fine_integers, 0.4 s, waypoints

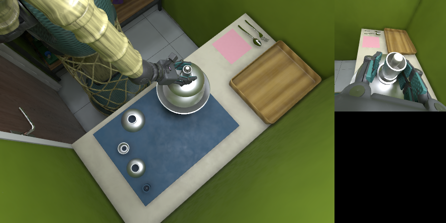R 559 205 328, 28 74 -61, 94 -35 0, 53. Camera 780 -78 1116, -18 15 -97, 63 78 0
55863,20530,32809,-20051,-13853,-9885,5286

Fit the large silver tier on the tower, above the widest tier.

55871,20451,32521,-20062,-13851,-9885,4007
